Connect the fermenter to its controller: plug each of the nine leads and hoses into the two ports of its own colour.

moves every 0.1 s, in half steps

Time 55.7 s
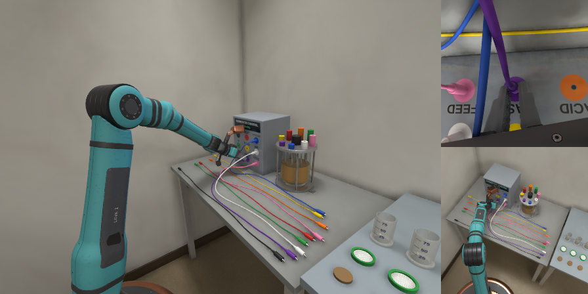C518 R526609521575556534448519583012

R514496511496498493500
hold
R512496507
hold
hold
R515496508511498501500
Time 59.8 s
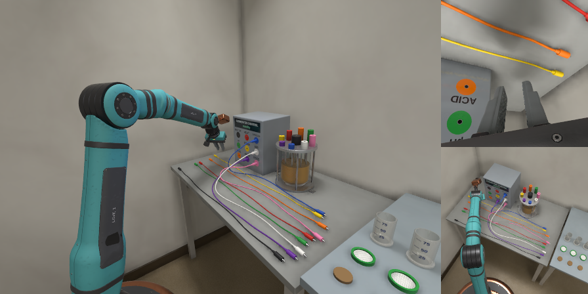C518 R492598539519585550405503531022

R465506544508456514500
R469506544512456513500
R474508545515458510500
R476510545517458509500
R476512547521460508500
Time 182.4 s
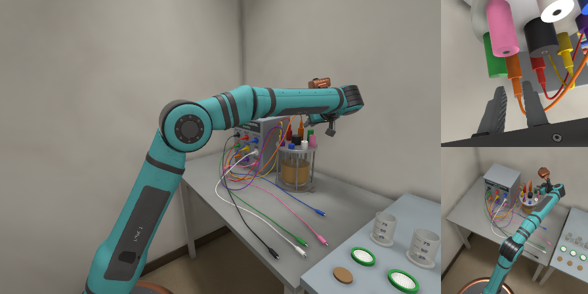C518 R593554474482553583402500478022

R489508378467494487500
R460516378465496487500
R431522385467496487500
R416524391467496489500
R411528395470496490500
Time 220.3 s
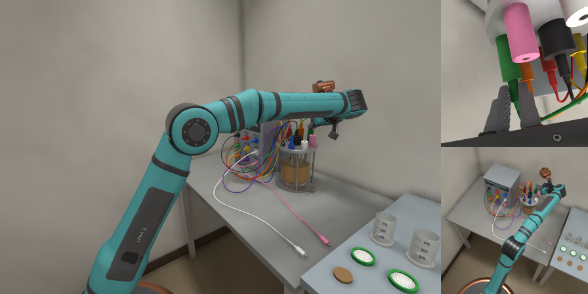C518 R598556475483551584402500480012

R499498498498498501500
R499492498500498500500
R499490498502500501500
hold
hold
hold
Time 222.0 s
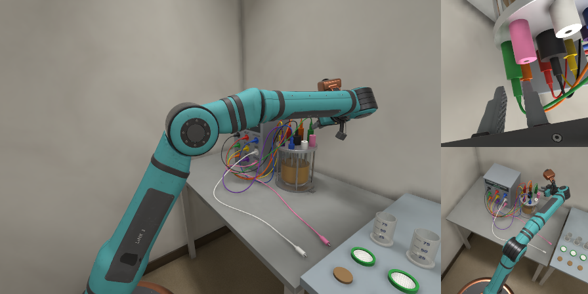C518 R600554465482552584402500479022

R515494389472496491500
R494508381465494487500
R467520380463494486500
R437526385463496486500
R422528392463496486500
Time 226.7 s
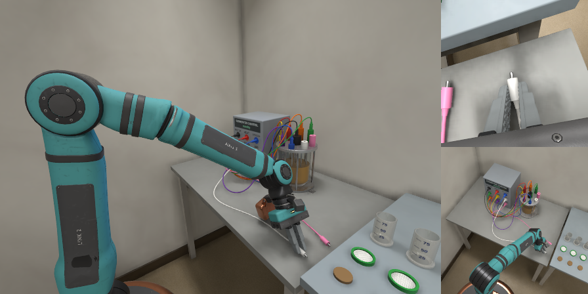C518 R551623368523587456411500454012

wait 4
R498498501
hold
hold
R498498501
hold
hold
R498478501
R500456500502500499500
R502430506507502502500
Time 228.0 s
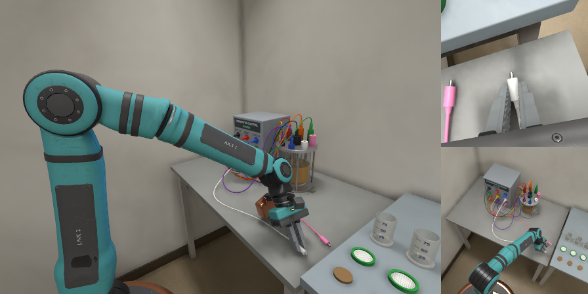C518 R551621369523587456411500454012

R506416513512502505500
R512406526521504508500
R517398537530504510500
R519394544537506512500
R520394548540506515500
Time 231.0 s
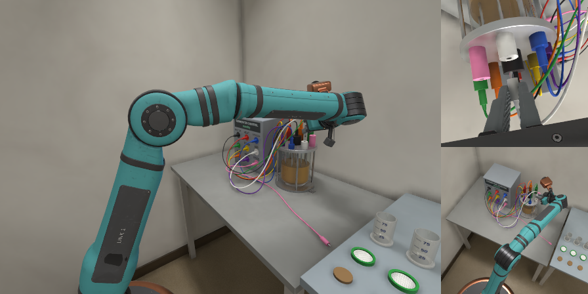C518 R584556456482550585402499479012

R498498499
hold
R498498499
R498504499
R498512499
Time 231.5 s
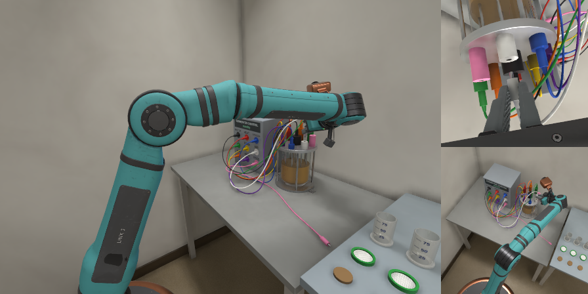C518 R584556455482550585402500479012

R498516499
R498516499
R498514499499500498500
R498512499
R498514501499502498500
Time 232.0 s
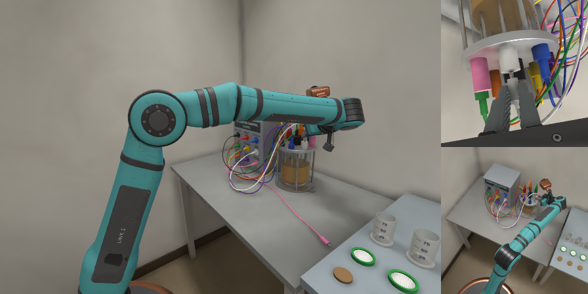C518 R584560456482550585402500479012

R498514501498508501500
R499516498498516499500
R500520500496522499500
R500522500494526500500
R500522500494526502500
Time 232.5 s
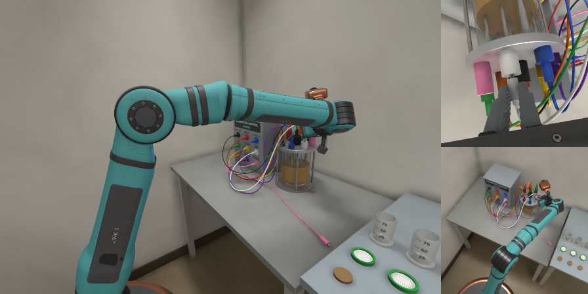C518 R584562456495550586400501494012

R500522500494520502500
hold
hold
hold
hold
R500520500492490500500
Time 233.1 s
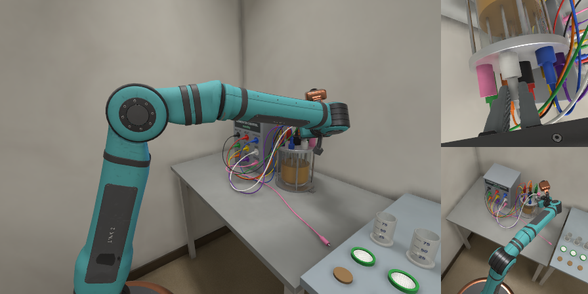C518 R584563456500550587400500500012

R500524500492480500500
R500524500492472500500
R500524500494470500500
R498522501494476500500
R499520502494484500500
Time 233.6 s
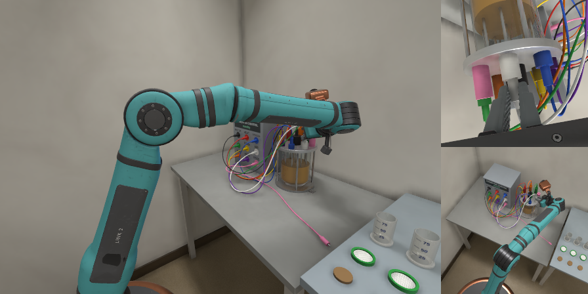C518 R584563455484551585402500482012

R501512502496494499500
R500504500498498499500
R500496500500500500500
R500490500
R500488500502500499500
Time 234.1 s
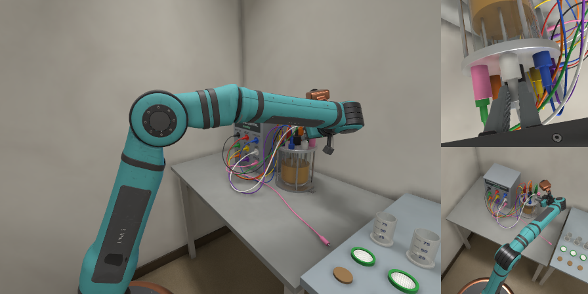C518 R584563455482551584402500479012

hold
hold
hold
R499494498
R499498498504502499510
hold
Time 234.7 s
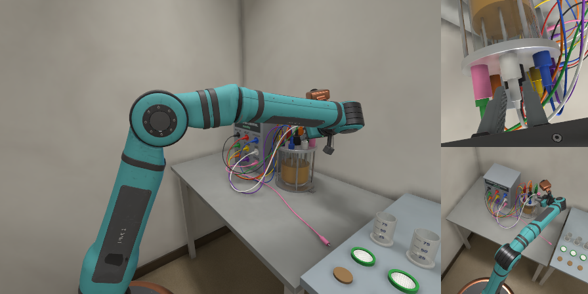C518 R584563455482550585402500479022

R500500500
hold
hold
hold
R502490479
R506484457
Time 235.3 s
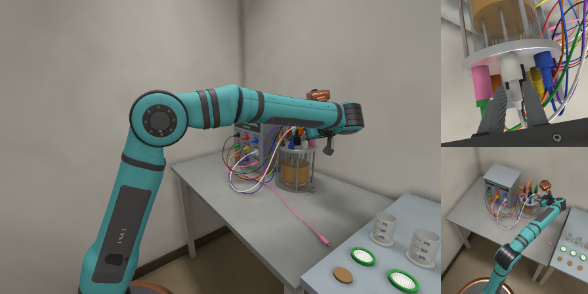C518 R584563455482550585402500479022

R513480431496500499500
R517480416491498498500
R519488403482498495500
R518496392472498491500
R508506393464498490500
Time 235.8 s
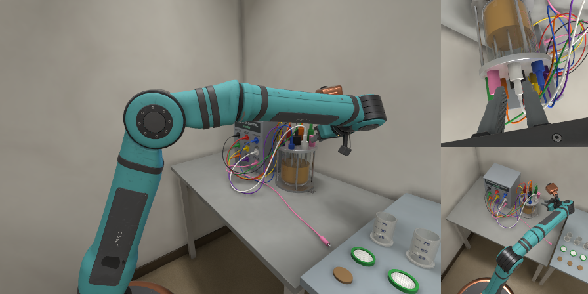C518 R588560436483558580402501479022

R495514399459498489500
R480524412457498488500
R468526420454498486500
R461526424454498486500
R461528424455498488500
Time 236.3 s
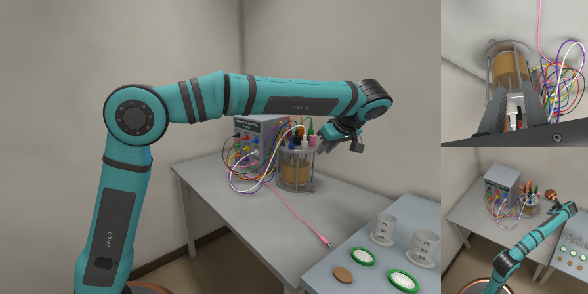C518 R584566416488582556403502477022

R463526423457498488500
R463528425455498488500
R465530429455496488500
R468536432455498488500
R472544440457498488500
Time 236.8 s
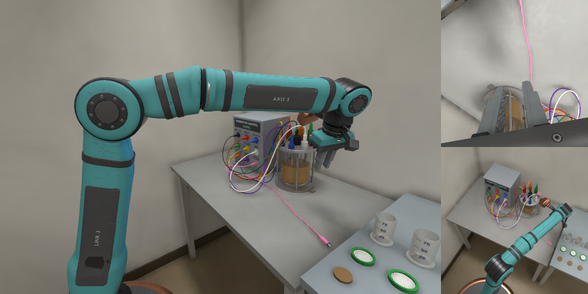C518 R576573399495597526403502474022

R473548445457498488500
R478556452454496486500
R483562457455498488500
R485570463457498488500
R488576468457498488500
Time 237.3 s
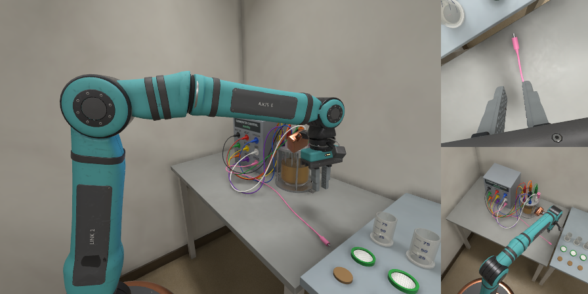C518 R572586389504600491404502472022

R493584475457496488500
R497588482457498488500
R500584487461498488500
R499576490466498489500
R500560492472498491500
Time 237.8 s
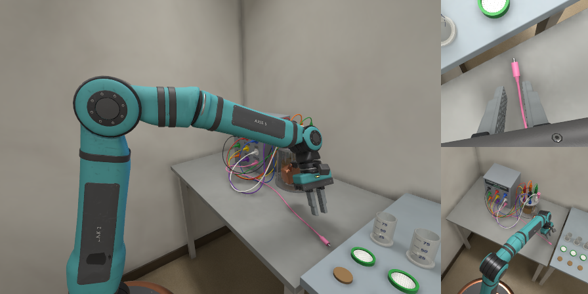C518 R571604385512592463405501470022

R498546494479498494500
R499524498
R499508498496500499500
hold
R498498499
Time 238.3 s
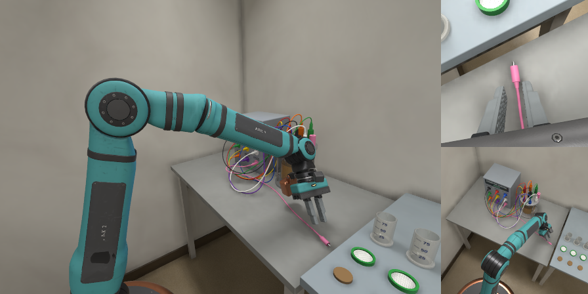C518 R571612384515586452405500469022

hold
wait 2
R503512489500502500500
R507526475500506500500
R509536468500508500500
R510536470502508499500
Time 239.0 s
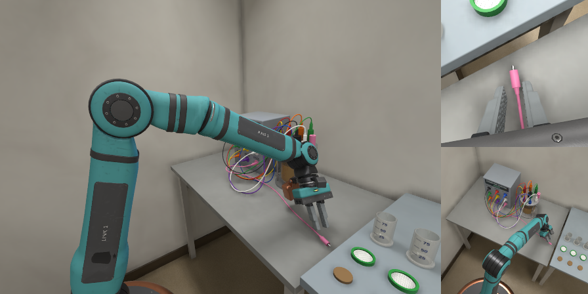C518 R572616381514587452404500472022

R504528478
R502524485
R500522492
R500522494
R501514496
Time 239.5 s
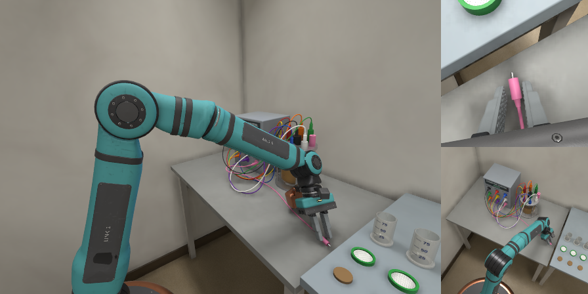C518 R573622377513587452403500474022

hold
hold
R498498501500500500478
hold
hold
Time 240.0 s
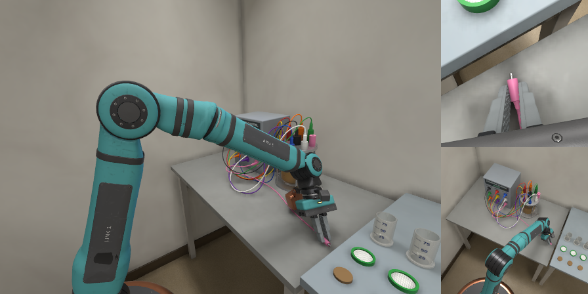C518 R573623377513587452403500474013

hold
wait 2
R498476501
R497452505502500499500
R498424513509502502500
R500410521516502504500
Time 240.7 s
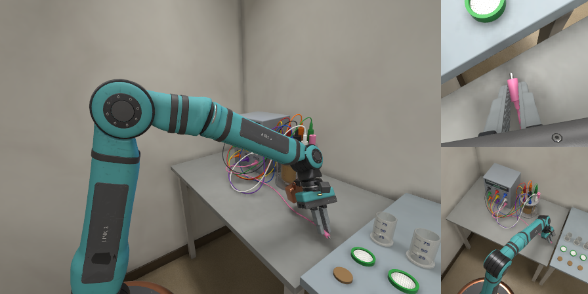C518 R573615379512588455403500474012

R507396531525502507500
R513390538534500509500
R517386545543500510500
R519388549545500510500
R520392553545502512500
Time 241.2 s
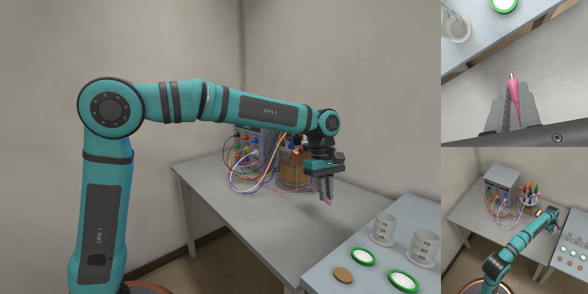C518 R577590388506598481403501475012

R521400556545502512500
R522410562545502512500
R526420565545502512500
R528432573545500512500
R529442579545500512500
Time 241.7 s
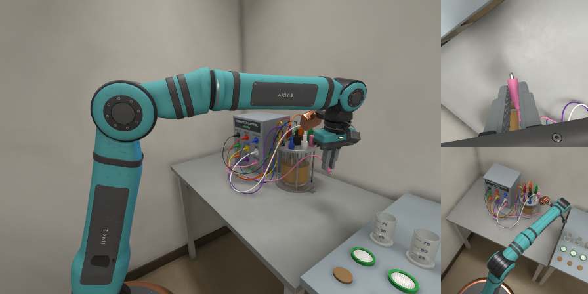C518 R582573401498599513403501476012

R531450583547500511500
R531456585547502511500
R533460584547502511500
R534460586545502512500
R534460586545502512500
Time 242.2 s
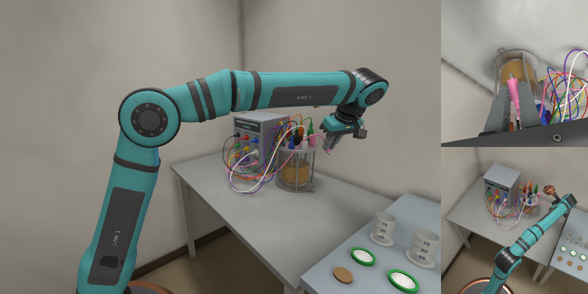C518 R591562422490586549403501477012

R534458586545502512500
R532458587547502511500
R529458592547502511500
R518458605545500512500
R507460617541500511500
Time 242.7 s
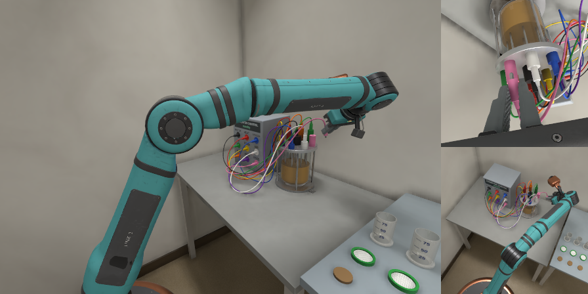C518 R597552443484563576402501478012

R491468617532500509500
R483476605525502507500
R481496578516502504500
R487514550511502503500
R493518525
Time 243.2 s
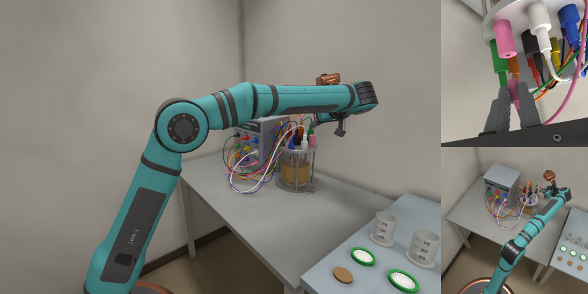C518 R595551462482550585402500479012

hold
R498502501
hold
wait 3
R497504497
R497512497
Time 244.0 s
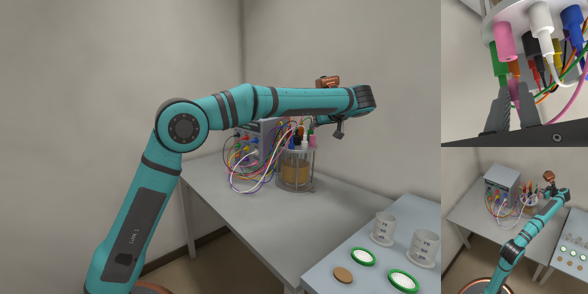C518 R595552462482550585402500479012

R499516496
R499516498
R499516498
R498514499
R498514499498504499500
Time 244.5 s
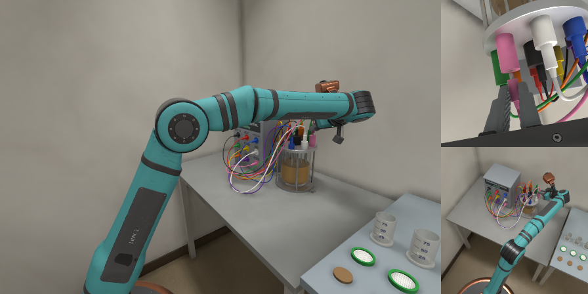C518 R595556462482550585402500479012

R498514499498508499500
R498516499496516499500
R498518501496522499500
R498520501494526500500
R498522501494526502500
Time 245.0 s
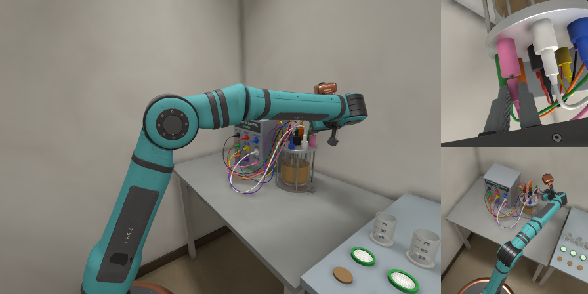C518 R595558462494550586400501492012

R500522500494518502500
hold
hold
R498514501494500502500
hold
hold
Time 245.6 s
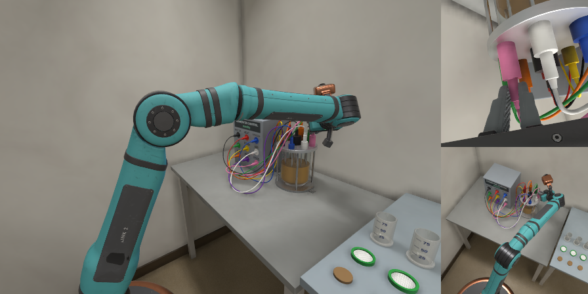C518 R595559462500551586400501500012

R498516501494490500500
R498520501492482500500
R498522501492472500500
R498522501494470500500
R498522501494474500500
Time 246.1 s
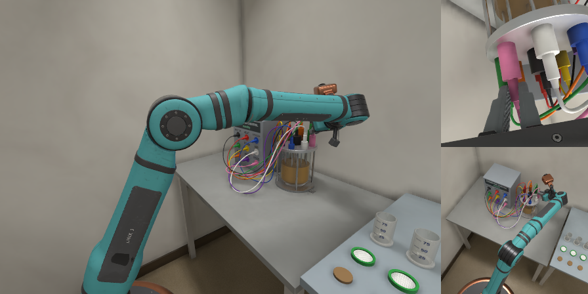C518 R595559462487551585401501484012

R498520501494482500500
R498514501494492500500
R498506501496496501500
R498498499501498502500
R498492499
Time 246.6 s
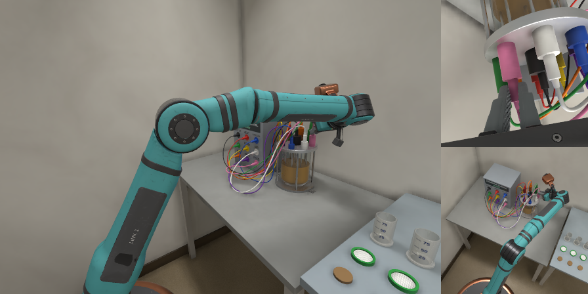C518 R595559462482551584402500479012

R498490499502500499500
hold
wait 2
R498494499
R498498499502500499510
hold
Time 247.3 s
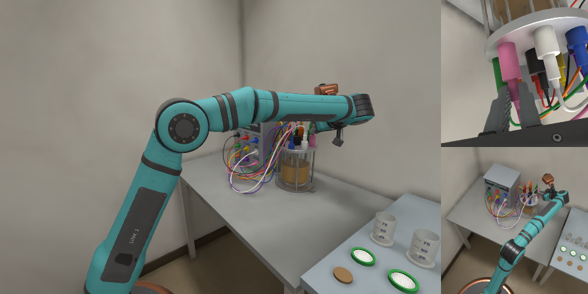C518 R595559462482551584402500479021

R499500498502500501500
hold
hold
hold
hold
R501492481
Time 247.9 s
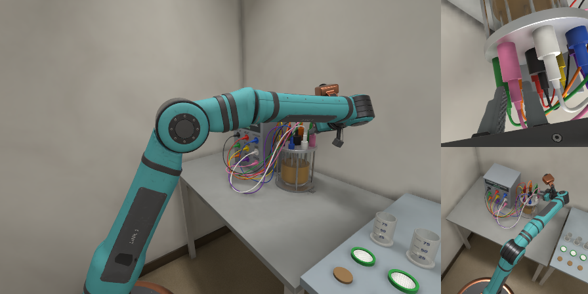C518 R595559462482550585402500479022

R506486463
R512478440
R513470431500500500540
R510456426500500500540
R501440427500500500540
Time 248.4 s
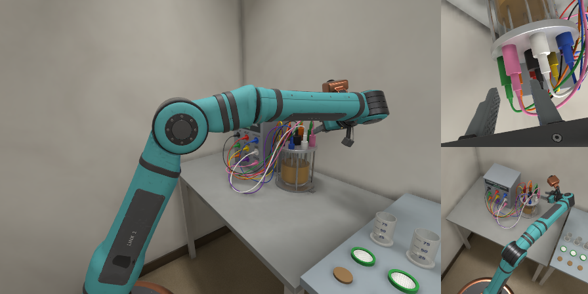C518 R597555452482550585402500479041

R481426435500500500540
R460418443500500500540
R449420453499500498520
R450430458
R461446468
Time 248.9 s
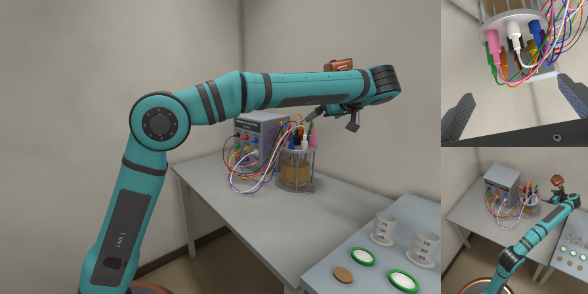C518 R590538438482550585402501479110

R472460477
R481474487
hold
hold
hold
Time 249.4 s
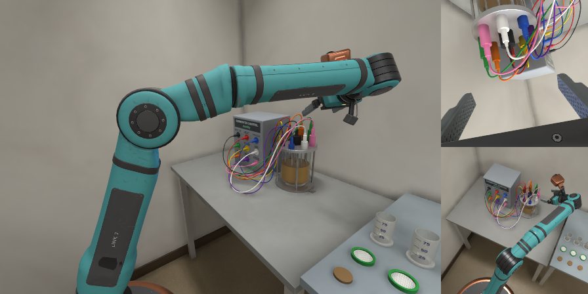C518 R586533434482550585402501479110

hold
hold
hold
hold
hold
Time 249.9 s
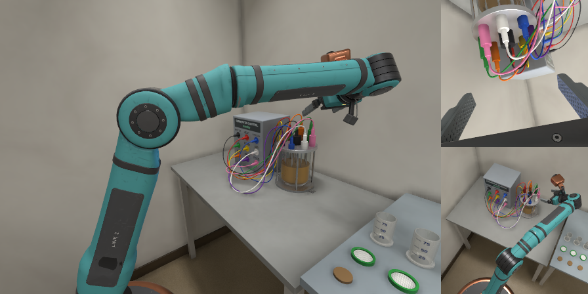C518 R586533435482550585402501479110

hold
hold
hold
hold
hold
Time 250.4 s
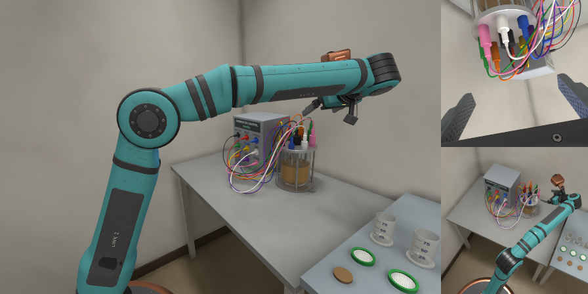C518 R586533435482550585402501479110

done
